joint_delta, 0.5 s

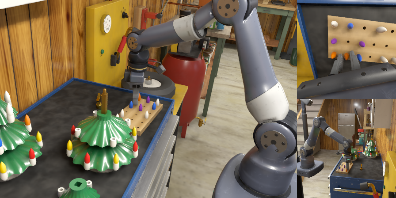R joints 6 38 77 0 66 -36, 550 -54 35, 0 0 -100, -50 87 0, 22. Torso joints 524. Base. Camera 89 762 529, 40 -79 -46, -87 -49 9

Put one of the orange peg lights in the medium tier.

R499492492500516501487 B500500500
